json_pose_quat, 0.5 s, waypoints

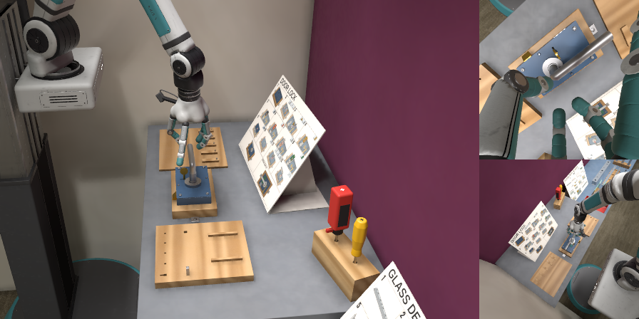R 425 -157 1020, 1 12 -99, 100 -3 1, 35, tips 0 -26 147, 111 -36 131, 15 21 147, -15 21 147, -110 -35 132. Base. Camera 360 -1421 1713, 14 85 -51, 99 -15 2
{"arm": {"position": [0.425, -0.157, 1.020], "rotation": [0.037, -0.716, -0.696, -0.046], "gripper": 0.035, "thumb": [0.000, -0.026, 0.147], "index": [0.111, -0.036, 0.131], "middle": [0.015, 0.021, 0.147], "ring": [-0.015, 0.021, 0.147], "little": [-0.110, -0.035, 0.132]}, "base": [0.000, 0.000, 0.000]}

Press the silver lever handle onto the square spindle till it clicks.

{"arm": {"position": [0.425, -0.157, 1.048], "rotation": [0.040, -0.715, -0.696, -0.045], "thumb": [0.000, -0.026, 0.146], "index": [0.113, -0.037, 0.129], "middle": [0.015, 0.021, 0.146], "little": [-0.113, -0.037, 0.129]}}
